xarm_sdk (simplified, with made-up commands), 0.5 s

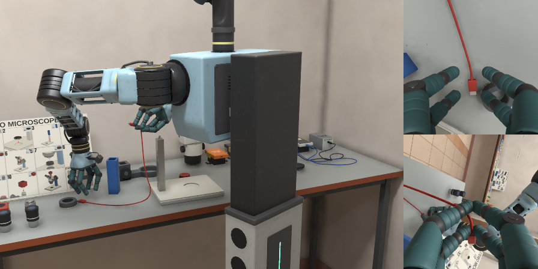R 353 85 280, 4 92 -40, -10 40 91, 0, tips 19 -3 132, 19 8 132, -19 9 131, -19 -7 131. L 501 223 56, -8 -3 -100, -29 96 -1, 28, tips 19 22 131, 19 -22 131, -19 -22 131, -19 22 131. Base. Camera -799 861 607, 72 -65 -25, -68 -74 -1
right.set_servo_cartesian([352.9, 85.0, 280.2, 113.5, 6.2, -179.6])
right.set_gripper_position(0)
right.move_thumb(18.7, -2.9, 131.7)
right.move_index(18.6, 7.7, 132.2)
right.move_middle(-18.6, 9.3, 131.0)
right.move_ring(-18.6, -7.0, 131.0)
left.set_servo_cartesian([500.6, 222.8, 56.0, -179.7, -4.8, -163.3])
left.set_gripper_position(211)
left.move_thumb(18.7, 21.8, 131.1)
left.move_index(18.6, -22.2, 131.2)
left.move_middle(-18.6, -21.7, 131.2)
left.move_ring(-18.6, 21.9, 130.8)
base.move(0.0, 0.0, 0.0)

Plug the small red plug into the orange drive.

right.set_servo_cartesian([352.9, 85.0, 280.3, 113.5, 6.2, -179.6])
right.move_thumb(18.7, 9.1, 125.4)
right.move_index(18.6, -10.3, 122.8)
right.move_middle(-18.6, -6.0, 124.1)
right.move_ring(-18.6, 8.5, 123.2)
left.set_servo_cartesian([501.8, 221.9, 49.9, -179.8, -4.9, -157.0])
left.set_gripper_position(153)
left.move_thumb(18.7, 19.2, 131.1)
left.move_index(18.6, -18.7, 131.2)
left.move_middle(-18.6, -19.3, 131.2)
left.move_ring(-18.6, 19.5, 130.8)
base.move(0.0, -0.1, 0.0)
